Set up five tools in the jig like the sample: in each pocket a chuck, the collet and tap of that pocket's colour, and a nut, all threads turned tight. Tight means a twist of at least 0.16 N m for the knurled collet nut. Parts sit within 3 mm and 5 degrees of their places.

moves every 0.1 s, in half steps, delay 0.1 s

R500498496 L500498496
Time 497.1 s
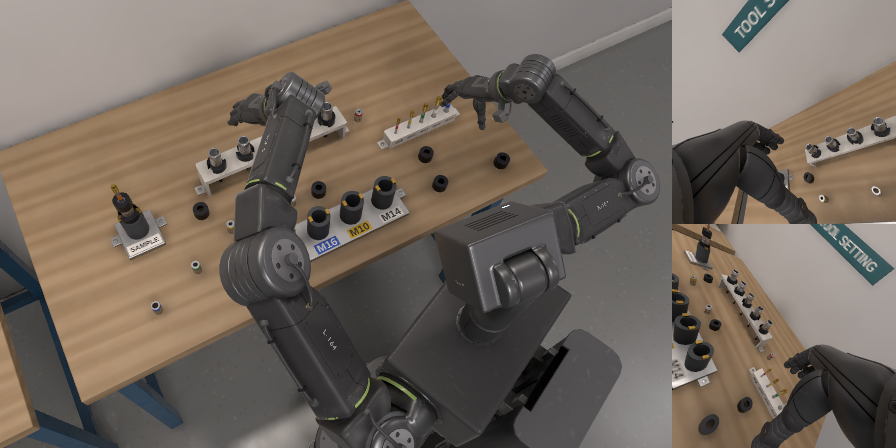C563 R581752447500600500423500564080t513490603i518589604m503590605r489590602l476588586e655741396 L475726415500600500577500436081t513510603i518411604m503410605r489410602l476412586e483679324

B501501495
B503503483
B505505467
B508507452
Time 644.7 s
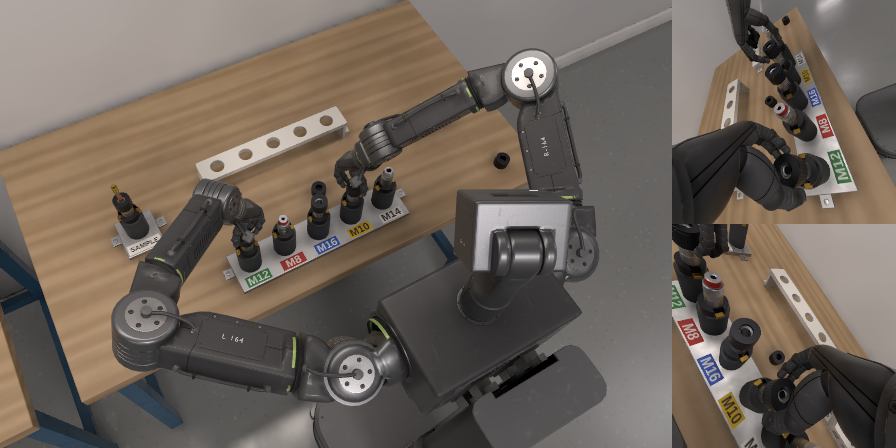C563 R522781417526595485418531549042t513512604i520567606m505566605r492535552l482533548e597697422 L464781386487595473459470414043t513489605i520433605m505433605r492466552l482467548e439710310

R501500494501358503500r500499503l500500501 L495498502503354499500r500500502
R502500492499358502500l500500501e515560519 L496496500503354499500l500500501
R504500493499356502500r500500501e505562516 L495496497502354501500r500500502l500500501
R504500493497356501500e489562512 L495498497502354501500
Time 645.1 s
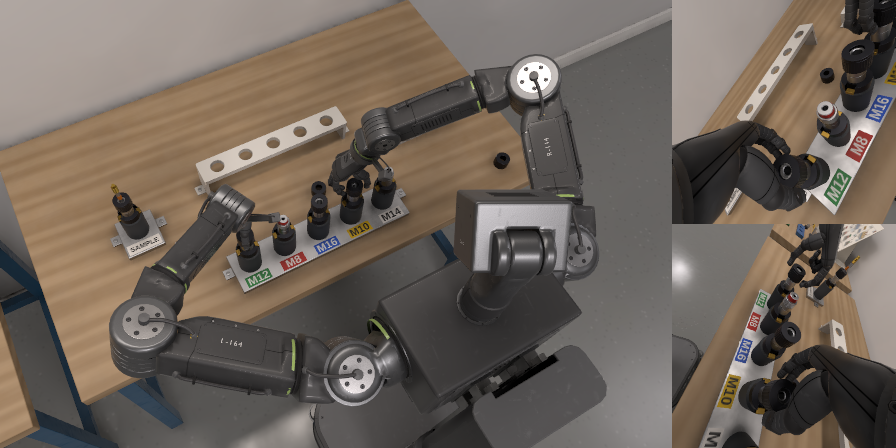C563 R522781416529595508408531476042t513512604i520567606m506567605r492534555l482533549e600705425 L464781386511595472535470411043t513489605i520433605m506433605r492466554l482467550e439710310

R506500492497356501500l500500501e480558508 L496498495502354501500e510484546
R508498493497356501500e470548505 L496498494501354503500r500500501e515478555
R508498493497356501500e462534501 L499498493499354502500e524460564
R507498495499356502500l500499500e448500492 L500498491499354502500e534444571
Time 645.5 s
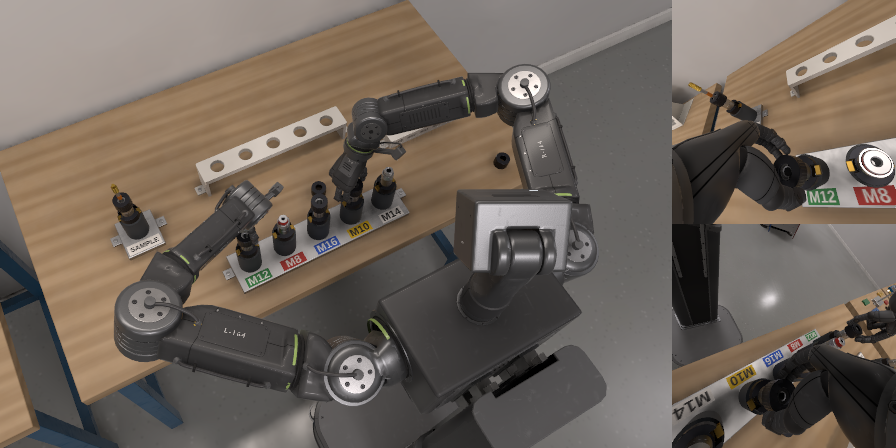C563 R523781416515595526454530416042t513512604i520567606m506567605r492534555l482533550e596713426 L463781386528595489588470464043t513489605i520433605m506433605r492466555l482467550e441706317

R508498497499362502500e441468484 L501498489499362502500e538440571
R505498498500400500500 L500496491498398504500e530454551
R505498498500444500500e468474488 Le519474532
hold
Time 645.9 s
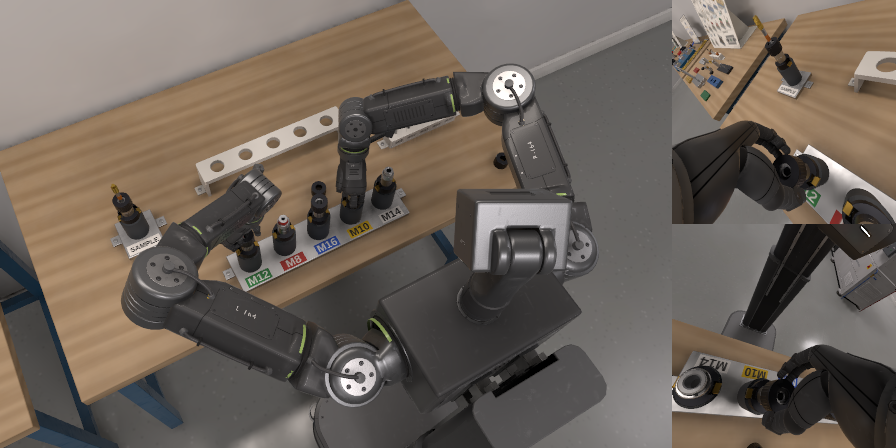C563 R523781416497596529510529405042t513512604i520567606m506567605r492534555l482533550e589709424 L463781385528596507593471522043t513489605i520433605m506433605r492466555l482467550e445699325

hold
L503498499
hold
hold
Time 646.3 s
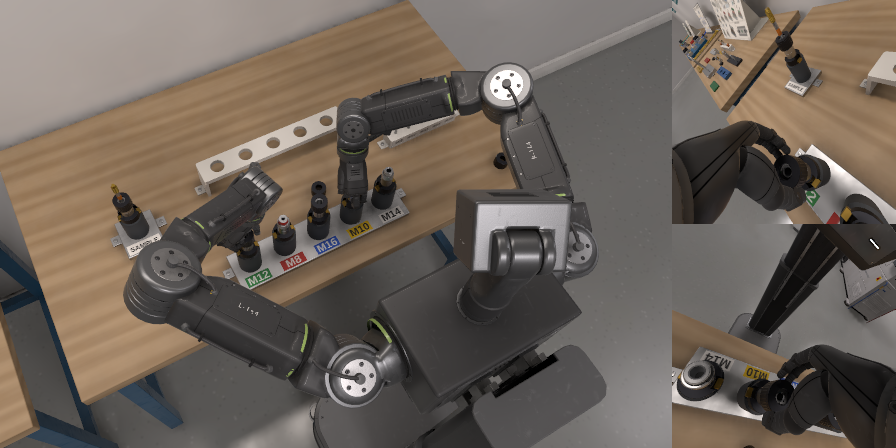C563 R523781416496596529513529405042t513511604i520567606m506567605r492534555l482533550e589708424 L463781385528596508592471525043t513489605i520433605m506433605r492466555l482467550e446698326

Rt500505500i500494500m500495500 Lt500495500i500505500m500505500
R501498498500502500500
R501498498500504500500t499500500i500494500m500495500 L503498499500502500500t500495500i500505500m500505500
R501498498500506500500t500499500i500493500m500495500 L503498499500506500500t500500499i500505500m500505500
R501500498500516500500i500493500m500495500 L501498498501516498500t500501500i500505500m499500500
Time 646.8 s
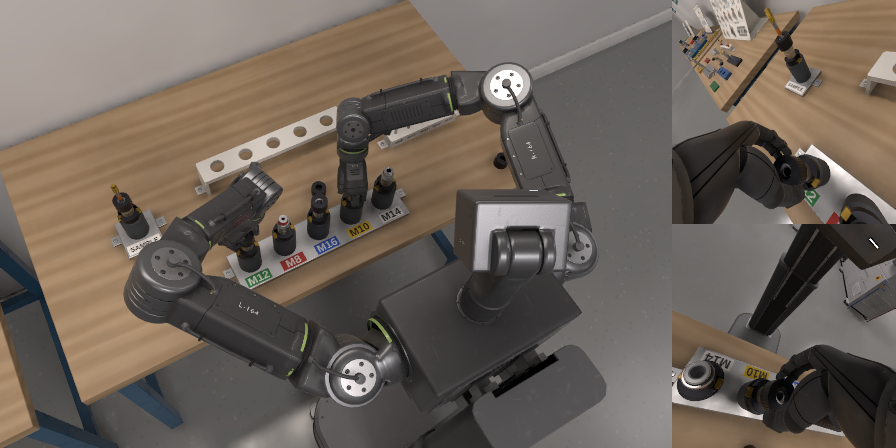C563 R523781416496596529512529405036t513513605i520561606m506562605r492534555l482533550e589708424 L463781385528596507592471525035t513486605i520438605m506437605r492466555l482467550e446698326

R501500498500530500500t500501500i499497499m500499500 L500498500501532498500t500496500i499501500m500501500
R500500500500570500500t500508499i499496499m500498499e517490502 L503500504500566500500t500489499i499503499m500503499r500500498l500500499
R496500503500608500500t501515498i498494498m499496498r500500498l501501498 L504500505500600500500t500484497i499505498m500506498l500500498
R495498502500638500500t502517497i499492498m499493498e530464498 L504500505500626500500t499487498i500505499m500505499r500500497l501500498
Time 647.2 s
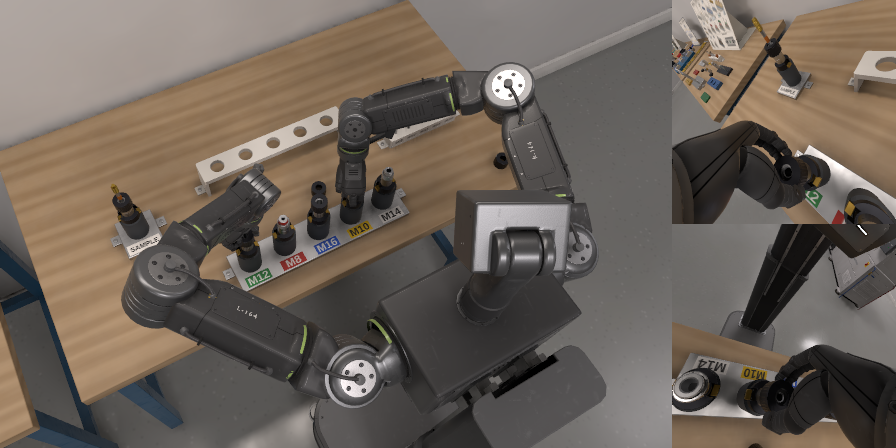C563 R523781416504596529489529405034t512513604i520559606m506560605r492534555l482533550e591707424 L463781385530596500596470503034t513485605i520439605m505438605r492466555l482467549e444699323

R494498504499652502500r500500497 L504500505500638500500t499489498l501500498e473540443
R495498504501656503500i499491498m500493498l500500498e526446489 L506498505502642501500t499488497i500506499m500506498r500500498l501500498e468562439
R497498505501656503500r500500498e526462493 L507500504503642499500t500486497i499507499r500500498l500500498e472564441
R499498506499656502500r500500498l500500498e524478497 L505500503503642499500m500507498r500500498l500500498
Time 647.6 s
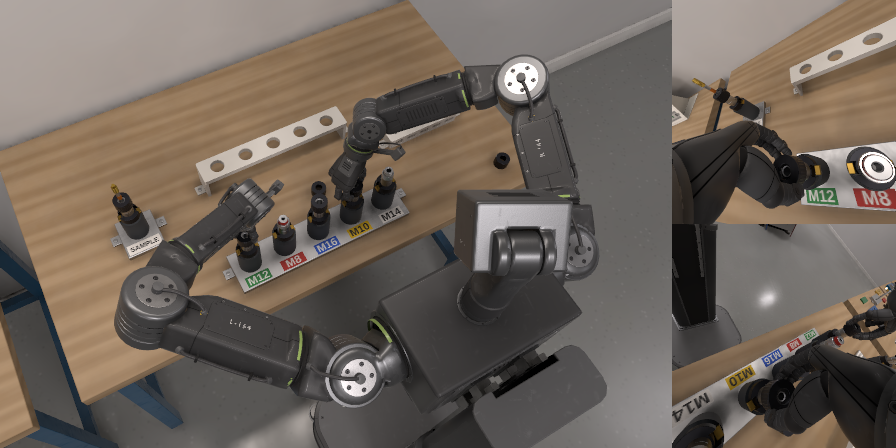C563 R522781416525595518423530444032t512515604i521559606m505560605r492534552l482533547e596699423 L464781386522595479571470436033t513484604i520439605m505438605r492466552l483467547e440706314

R503498508499656502500e517488497 L508498502502642501500r500500498l500500498
R505498507501658503500t503514498r500500498l501501498e508492497 L509498500502642501500r500500498
R505498507501658503500e494490495 L509498500501642498500r500500498l500499498
R506498505502658501500t504513498m500492498r500500498l500501498 L508498497501644498500
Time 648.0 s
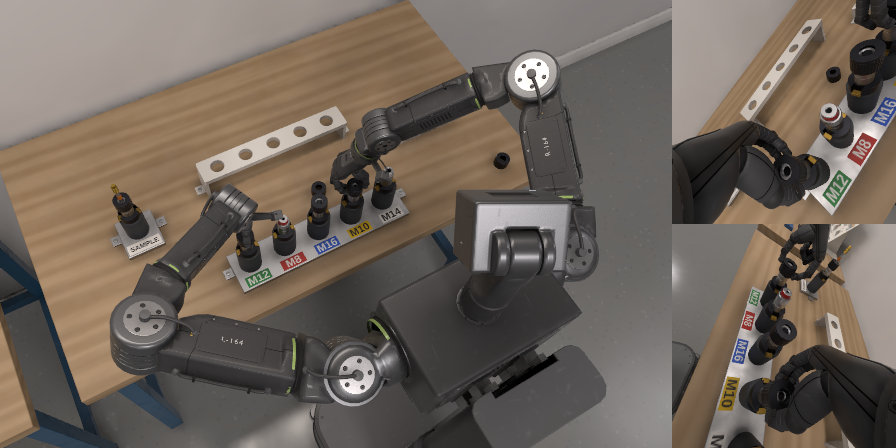C563 R522781417529595492408531524032t511515604i521559606m505561605r492534550l482534545e598697422 L464781386500595470504470405033t514484604i520439605m506439605r492466549l482467545e439710309

R507498504502658501500 L508498497501644498500
R510498503502658501500e450480484 L509498496501644498500t498485497r499499499l500499499
R511498501503658499500i498490497m500491497r500501499e444484483 L507498495501644498500
R512498499503658499500e438492482 L508500493501644498500
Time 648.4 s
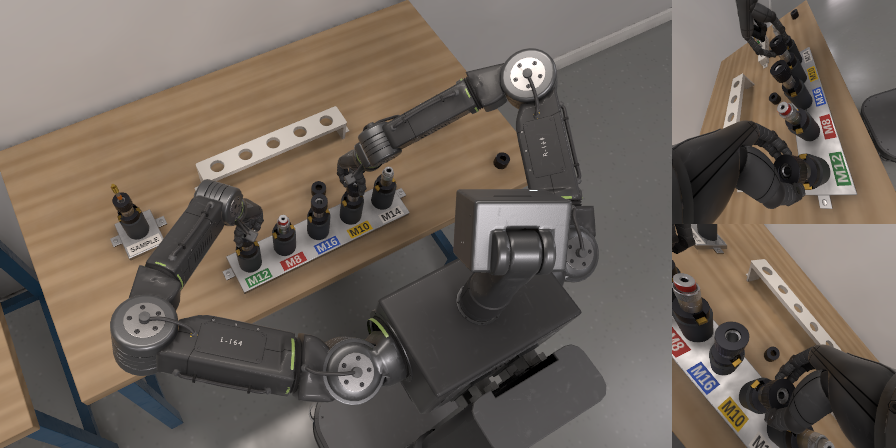C563 R523781417512595472460530586032t512515604i521560606m505561605r492534548l482535543e592694420 L464781386479595479434470432033t514484604i520439605m506439605r492466548l482466543e439713312

R511498496503658499500e436488476 L506500492499644497500e510506552
R510498494501658498500e436492476 L505500491498644499500t497486497r500499499l500499500e512502556
R510498494501650498500e445498481 L504500493498644499500e517482560
R507498495501610498500r500501499 L502500492498644499500e524464564
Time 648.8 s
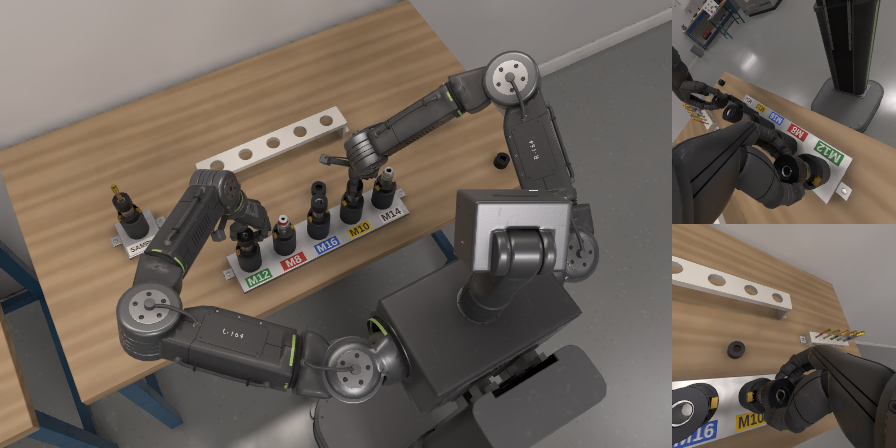C563 R523781417486595473541530586032t513515604i521560605m505561605r492535548l482535543e582692417 L464781385470595501405470501033t513484604i520439605m506439605r491465547l482465543e440713319

L501498494498636499500e527454561
L502498496497598501500
L502498496497556501500
L503498499
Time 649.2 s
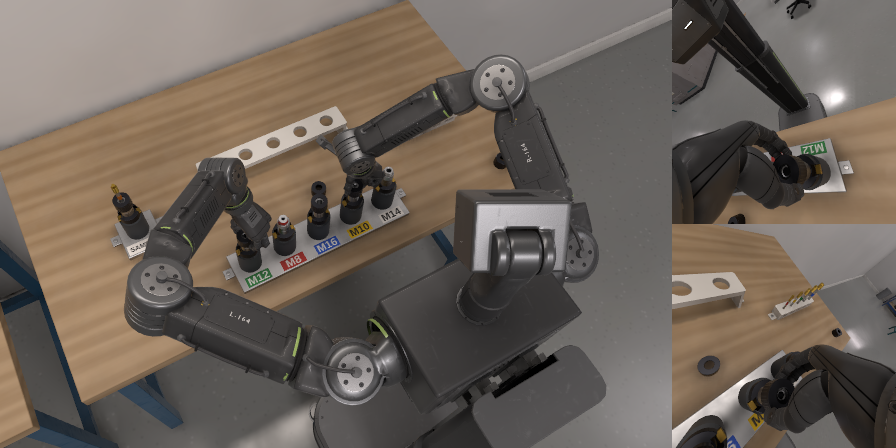C563 R523782417478596480570529566032t513515604i521560605m505561605r492535547l482535543e580693416 L464781385478596519426471561033t513484604i520439605m506439605r491465547l482465543e443708326

hold
hold
hold
Rt501507499i499495499m500496499 Lt499493499i500504499m500503499
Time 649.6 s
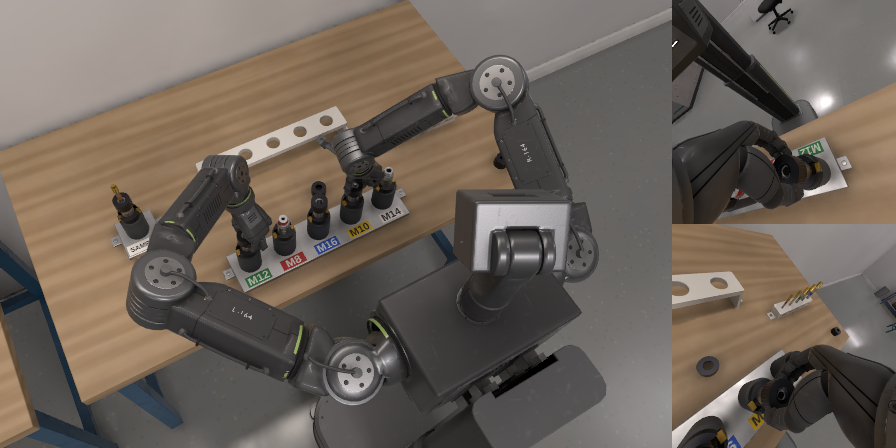C563 R523782417478596480570529565032t513515604i521560605m505561605r492535547l482535543e580693416 L464781385479596520430471565033t513484604i520439605m506438605r491465547l482465543e443707327

Rt499500500i500499500m500499500 L503498499502498501500t500501500i500501500m500501500
R504496497t500499500i500501500m500501500 Li500499500m500499500
R504492497t500498500i500501500m500502500 L503494499t500501500i500498500m500498500
R504470497t500498500i500502500m500502500 L504478500499500502500t499502500i500498500m500498500e508478506
R508448502500496500500t500497500i500502500m500503500 L506458501t499503500i500497500m500497500e512462506
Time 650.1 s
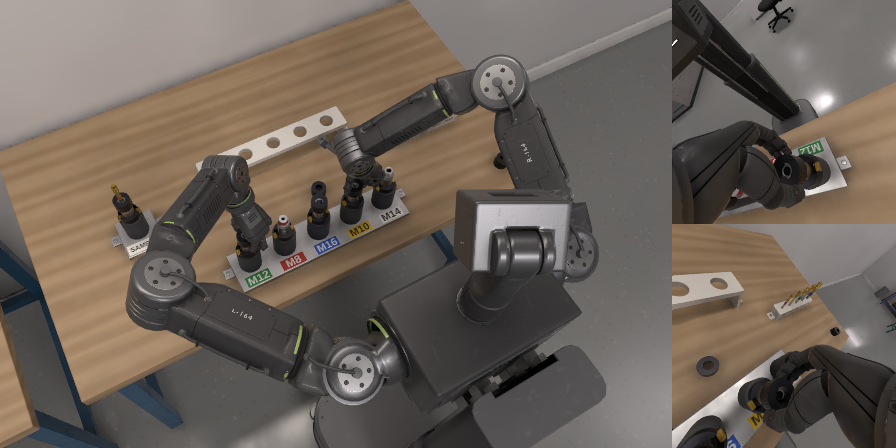C563 R523780417478596480570529565037t513513605i521562605m505563606r492535547l482535543e581692416 L464780385479596520430471565037t513486604i520436605m506436605r491465547l482465543e443707326

R537436515502476496500t500493500i499510500m500508500r500500502l500500501e543444486 L512436508498492499500t500508500i500491500m500492500r500500502l500502502e516454508
R572438530505452496500i499510500m500509500r500499503l500499504e578438488 L521422520497482496500t500507500r500501503l500501502e518458514
R603452544507432495500r500497504e612446496 L534426540494474495500r500501506l501502504e526468533
R623470549507424495500r500499505l500499502e641476509 L549438558495470493500r500501505l500501502e531476554
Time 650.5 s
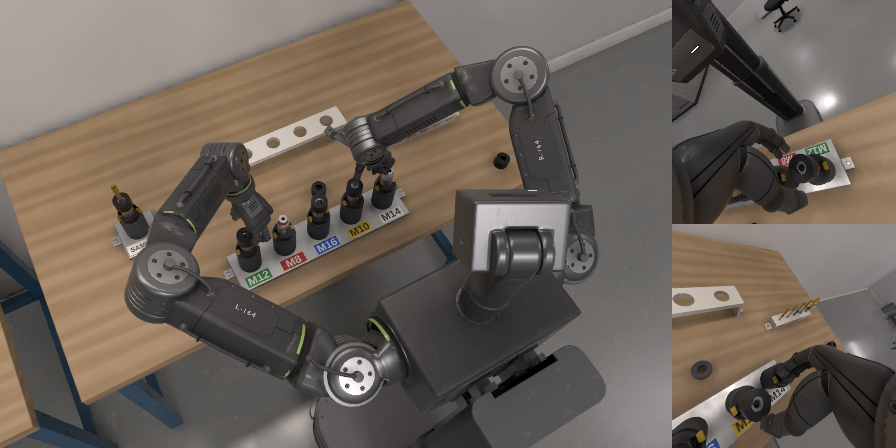C563 R532770421484596478555527579052t513507605i520572606m505572606r492534550l482534546e591683414 L466770388479596517425473560052t513493605i520428605m506428605r491466550l482466545e446699328

R630484553509422496500l500500501e658498511 L559458573493468492500e537488568
R632492554509422496500r500501503l500500501e670516506 L565472580496466491500r500500502l500500501e541498574
R631498551511420496500r500500502e685548502 L566486583496466491500r500500502e542506575
R630502548510420498500l500500501e703588493 L567496581496466491500e544514576
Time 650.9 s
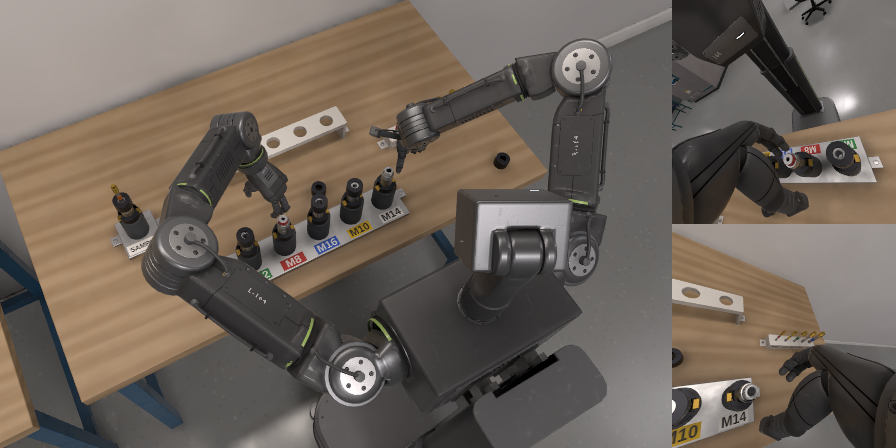C563 R554768431496598479516522596054t513506604i520573605m505573606r492534554l482534548e619684416 L476764400481598510414479546054t513494604i520428605m506428605r492466554l482467547e452698339

R629508547510420498500l501499502e709624476 L567508581498466490500l500500501e543526574
R630514548511420501500e702646450 L567516581498466490500l500500501e544536572
R630520548513422502500e685656423 L565526580498466490500l500500501
R632522549513422502500l500500501e659652404 L562534576498466490500l501500501
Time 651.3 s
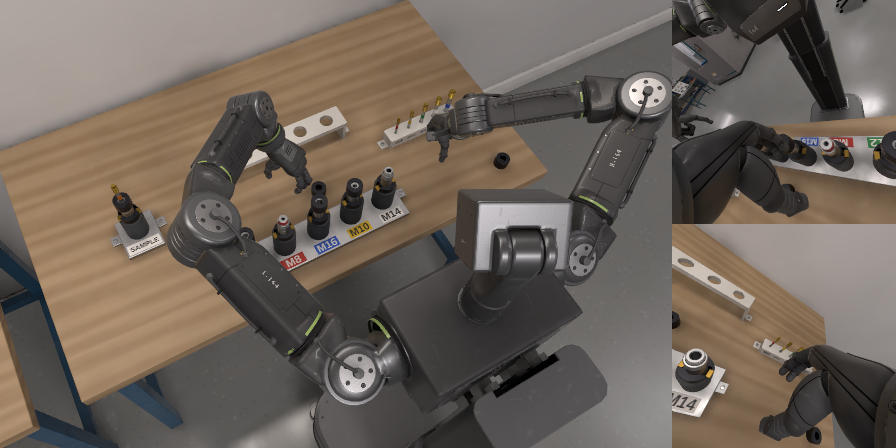C563 R574770439503599484471517594054t513506604i520573605m505573606r492534555l482533549e653706409 L487766414485599504406484529054t513494604i520428605m506428605r492466555l482467548e459702351

R632528549512422504500e625630395 L558546572501466489500l501500501
R634532550512422504500 L553554567501466489500
R631538551511420505500 L547564562501466489500l500500501
R628544549511420505500 L543572558501466489500e532576539
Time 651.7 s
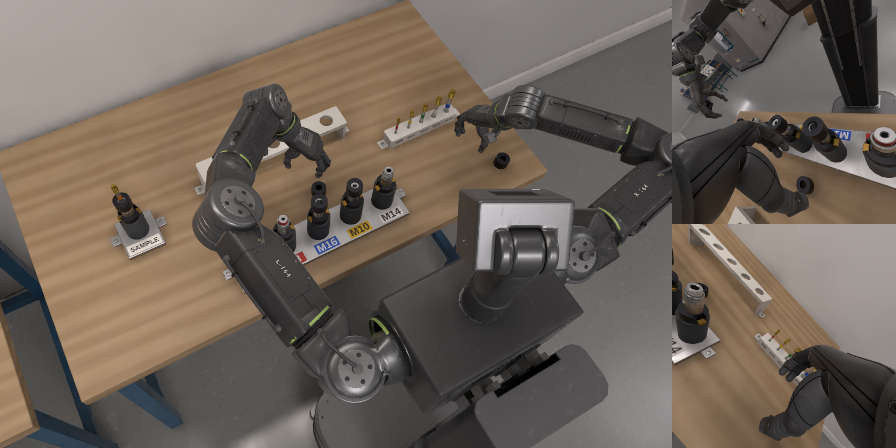C563 R596775448506599491433511573054t513506604i520573605m505573606r492534555l482533550e671725393 L496774425490600500401490510054t513494604i520428605m506428605r492466555l482467549e467710360

R621556548510420507500 L537582550503466490500e523588530
R614566545507420508500e507516481 L531590540503464490500e515594519
R602582538506420510500e491490522 L523598530503464490500e505596507
R588592534506422510500e471478548 L514600521503466490500e504590500
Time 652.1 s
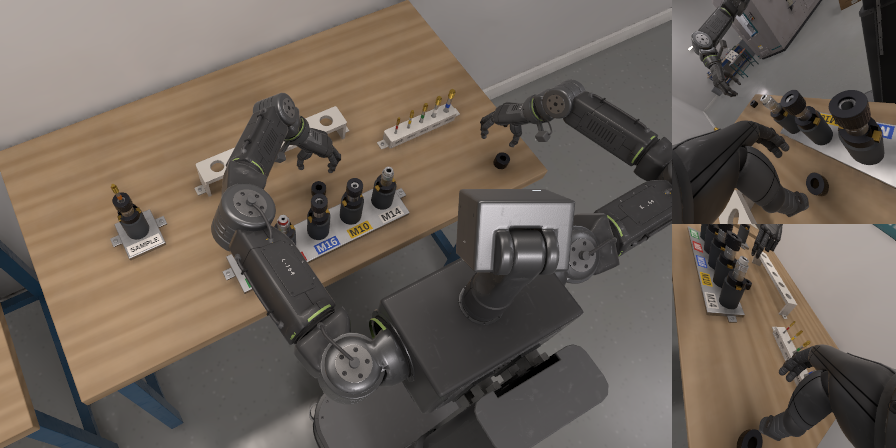C563 R615786456504600496407505537054t513506604i520573605m505573606r492534555l482533550e674728388 L503788433496600499400496491054t513494604i520428605m506428605r492466555l482467550e470724364

R562592525507434508500e462478561 L508590511504472493500
R535582515507448508500 L503576504503478495500
R517562506504468505500 L500554500
R506542501504482502500e479506528 L499534497e507522499
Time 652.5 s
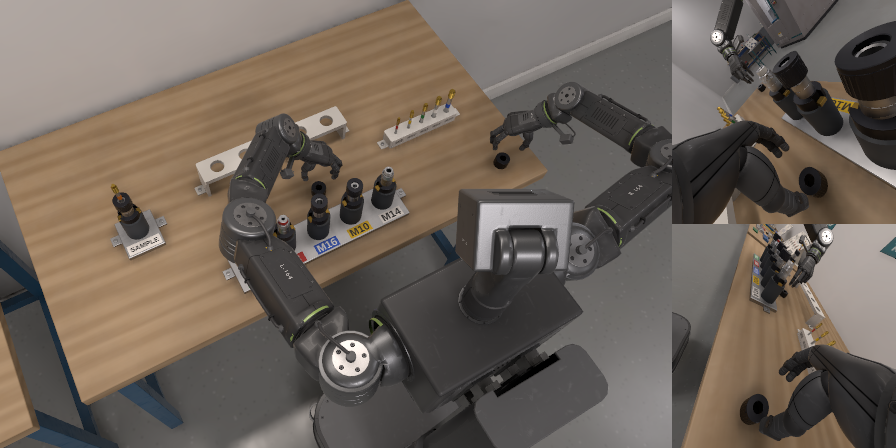C563 R623800459500600499400500506054t513506604i520573605m505573606r492534555l482533550e668725397 L504801435500600499403499478054t513494604i520428605m506428605r492466555l482467550e470734363

R501522498 L500518496503498499500e506512501
R500512496e495508506 Le504508500
hold
L497502496
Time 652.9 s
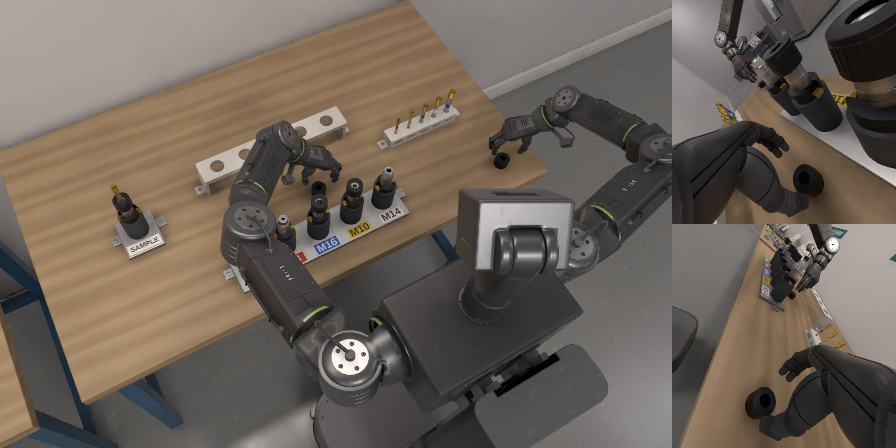C563 R623804459500600500400500503054t513506604i520573605m505573606r492534555l482533550e667726398 L504804435500600500403500477054t513494604i520428605m506428605r492466555l482467550e470736363

hold
hold
hold
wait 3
R496496495 L496498495
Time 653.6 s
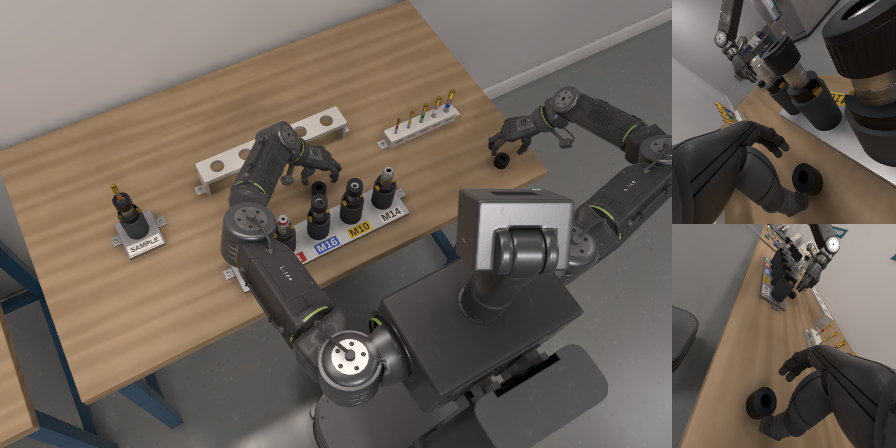C563 R623804459500600500400500503054t513506604i520573605m505573606r492534555l482533550e667727398 L504804435500600500403500477054t513494604i520428605m506428605r492466555l482467550e470736363

hold
hold
hold
L500498496
hold
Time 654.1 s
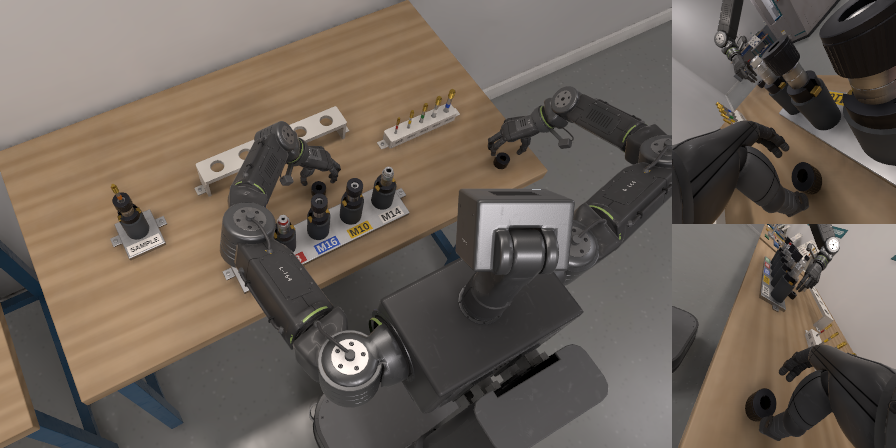C563 R622804459500600500400500503054t513506604i520573605m505573606r492534555l482533550e667727398 L503804435500600500403500477054t513494604i520428605m506428605r492466555l482467550e470736363

hold
R499510497t500505500i500495500m500495500 L502510496t500495500i500505500m500505500
R499522497 L502522496
R498534499t500505500m500495500 L504536497t500495500i500505500m500505500
R498540499t500504500i500495500m500495500 L502542496t500495500i500505500m500505500
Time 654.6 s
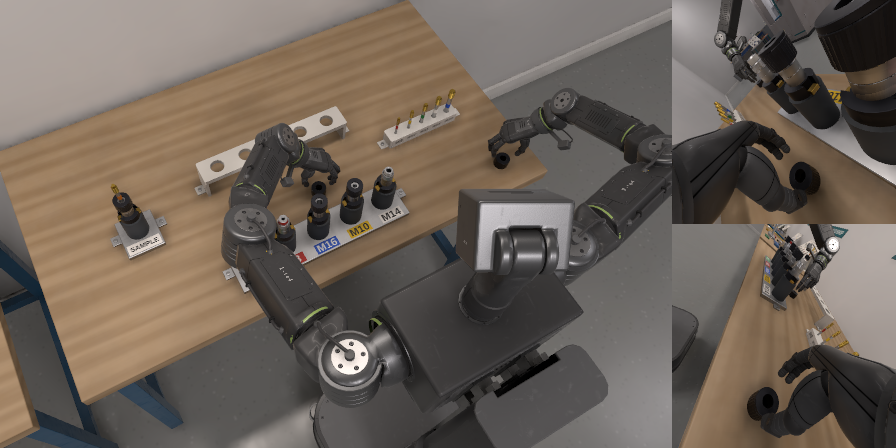C563 R622807459500600500400500503045t513510605i520568605m505568606r492534555l482533550e666727400 L504807435500600500403500477045t513490605i520432605m506433605r492466555l482467550e471738363

R499540497t500504500i500495500m500494500 L502540496t500496500i500505500m500505500
R499534497t500504500i500495500m500494500 L502534496t500496500i500505500m500505500
R499522497t500504500i500495500m500494500 L500524496t500496500i500505500m500505500
R499512497t500499500i500494500m500494500 Lt500496500i500506500m500505500
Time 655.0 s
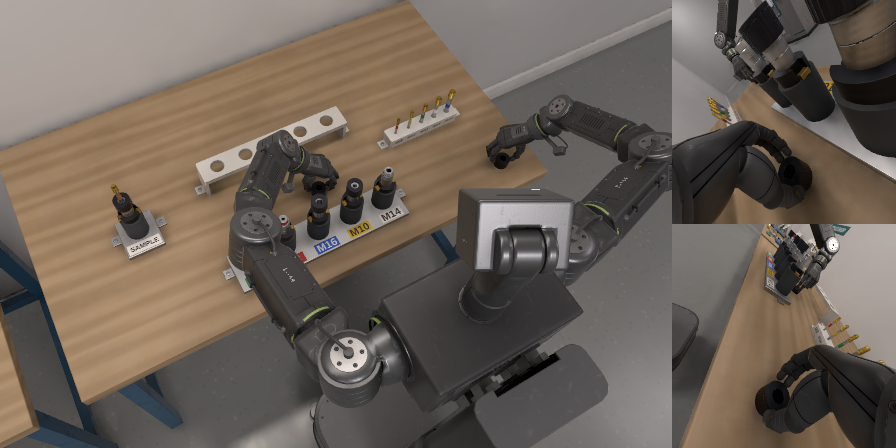C563 R622813459500600500400500503035t513514605i520562605m505561606r492534555l482533550e664729402 L504813435500600500403500477035t513486605i520438605m506439605r492466555l482467550e473742363

Ri500494500m500494500 L499506497t500501500i500506500m500505500
Ri500494500m500499500 L499502497t500499500i500501500m499500500
Rt500506499i500499499m500498499 Lt500493499i499502499m499502499
Rt501514498i499498499m500497498r500500499l500500498 Lt501486498i499504499m500504499r500500498l500500498
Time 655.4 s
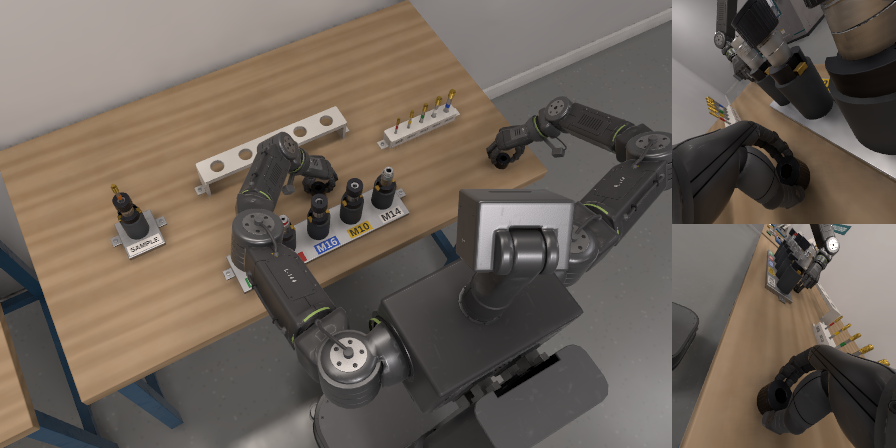C563 R622813459500600500400500503033t513512605i520557606m505558606r492534555l482533550e663729402 L504814435500600500403500477033t512486605i520441605m505440605r492466555l482467550e474743364

Rt501514498i499498499m500496498r500500497 Lt501483497i499507499m500507498l501500498
Ri499496499l501500498 Li499507499r500500497
R499486497i499494499m500494498l501501498 L500488496500498500500t501484497i499508498m500508498l501499498
R499464497500496500500t500512498r500500498 L500468496500492500500r500500498
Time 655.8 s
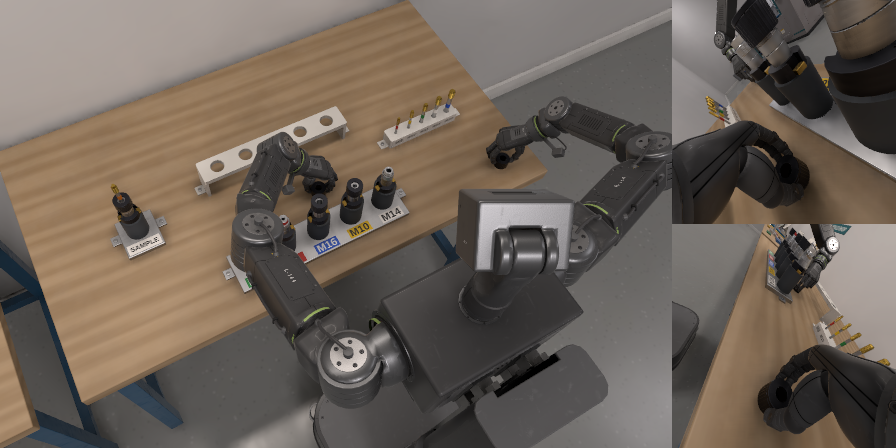C563 R622813459500600500400500503031t513515604i520559605m505558605r492534552l483533548e664729402 L504813435500600500403500477030t512484605i520441606m505441605r492466553l483467547e473742363

R494434495500490500500r500500498l500500498 L500446496500482500500i499508498r500500498l500500498e468456488
R487404491500480500500t500513498r500500498l500500498 L497428492500470500500r500500498l500500498e454438481
R476388486500474500500i499493499m500493498r500500498 L496418489500460500500e448426474
R463384481500470500500t501515497i499493498m500492498r499500498l500500498 L496414487501454498500r500500498l500500498e448422469
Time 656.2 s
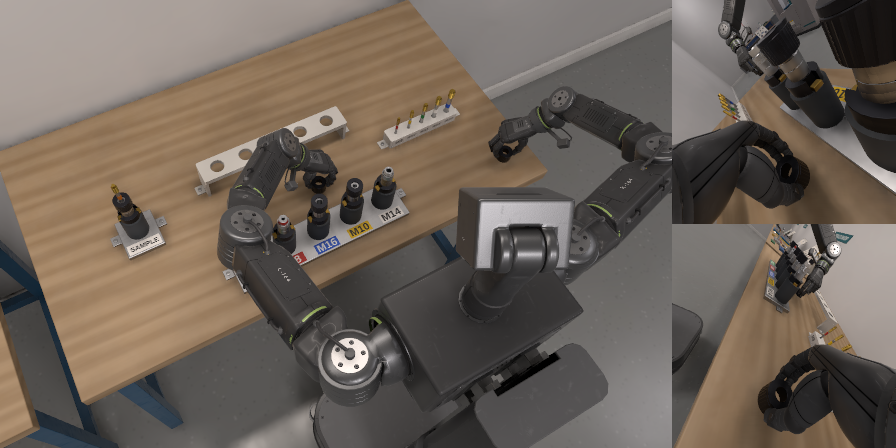C563 R621801459500600500400500494031t513515604i520558606m505558605r492534550l482533545e666726399 L504804434499600500407499463030t512484605i520442605m505441605r492466550l482466545e466733360

R447388476500468500500t501516497i499492498e501488498 L493414483501452498500e455416468
R434396471500468500500r500501498l500501498 L492416480501452498500e463412468
R422406467498468499500r500501499 L488418476501452498500r500499498l500499499e469406464
R413414463498468499500 L486420470501452498500e478400464
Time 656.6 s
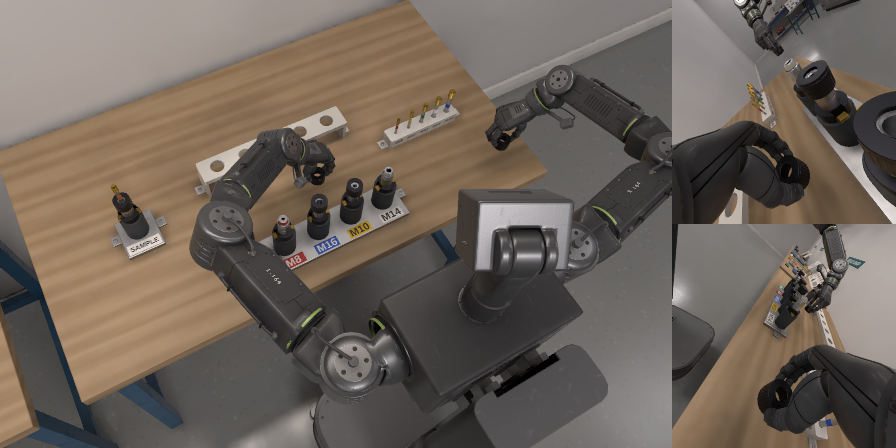C563 R611784455500600500403500476030t513515604i520558605m506558606r492534548l482534543e667724399 L502790432499600500420500440030t512484605i520442605m505441605r492466549l482466544e459719355

R406424459498468499500 L482422464499452497500
R398432457500468500500r500501499l500501500 L481426459498452499500e492396458
R395442456500468500500 L477428452498452499500e495402453
R393450455499470502500 L474434449500452500500e497408449
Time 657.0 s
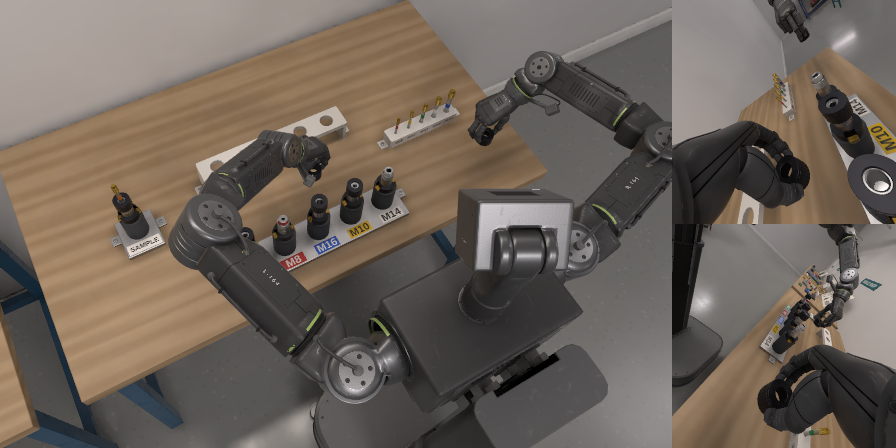C563 R595773449501600500409501459030t513515604i520558605m506558606r492535547l482535543e662721404 L499778426500600500440500420030t512484605i520442605m505441605r492465547l482465543e457701347

R389456453499470502500 L473438443500452500500e499414444
R389462450499468502500 L473444439498452499500e500422442
R387468449500468500500 L470450435498452499500e496436437
R386474451500468500500 L467458432498452499500e485458432
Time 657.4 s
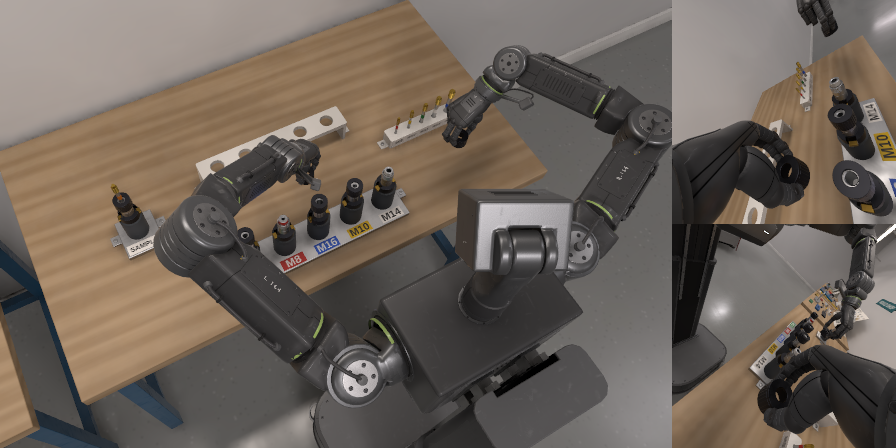C563 R577766441500600500417500444030t513515604i520558605m506558606r492535547l482535543e653718412 L495769417500600500463500407030t512484605i520442605m505441605r492465547l482465543e457687338

R386478451500468500500 L466466429500452500500e467488427
R384484450499470502500 L465472428500450500500e454514423
R382490449499470502500 L461480426500450500500e447536424
R382496449499470502500 L459490426500450500500e446552425
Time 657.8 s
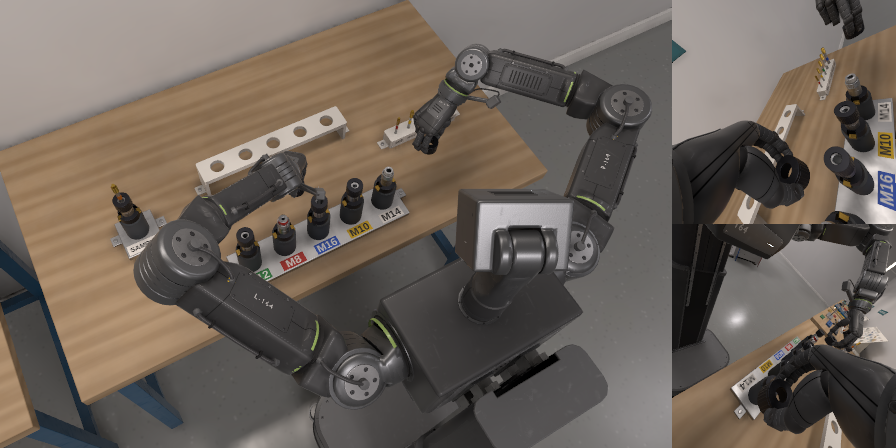C563 R559764434501600500428500430030t513515604i520558605m506558606r492535547l482535543e639714420 L489764406500600500489500401030t512484605i520442605m505441605r492465547l482465543e450687325

R395504456501472503500 L465502433500454500500e451560437
R417516465502476501500 L471514447500462500500e462560456
R446522475502484501500 L481522463499474502500e472554475
R471524486 L490524479499484502500e480544490
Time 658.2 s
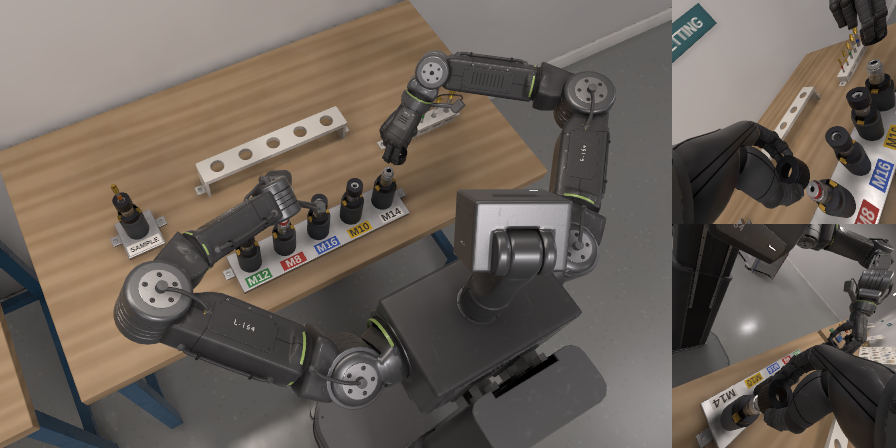C563 R543766428501600500439500421030t513515604i520558605m506558606r492535547l482535543e625714425 L484766397501600500511500401030t512484605i520442605m505441605r492465547l482465543e443696316

R490518493 L496520489
R499512497 L502512496
L502508496
R501502498 L501502498
